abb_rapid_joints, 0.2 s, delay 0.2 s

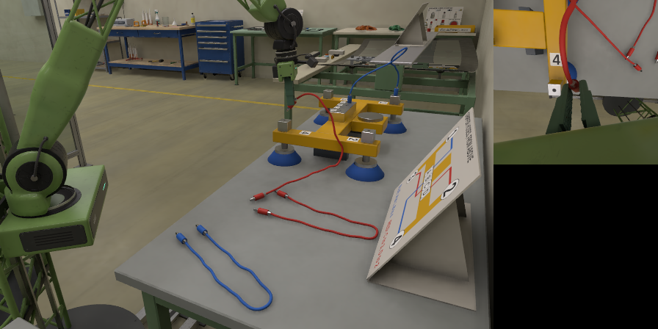R joints -10 27 107 -6 41 38, 789 112 216, 10 -5 -99, -40 -92 1, 14. Torso joints 570. Base. Camera 413 -1002 533, 18 90 -40, 98 -21 -4
MoveAbsJ [-10.0,27.0,107.2,-6.0,40.8,38.1], vmax, fine, tool0;
g_MoveTo 14.1;
Set_torso [569.9];
Set_base [0.0,0.0,0.0];

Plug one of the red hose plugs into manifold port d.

MoveAbsJ [-15.8,29.5,103.6,-24.3,30.1,53.8], vmax, fine, tool0;
g_MoveTo 0.3;
Set_base [0.1,0.1,0.0];
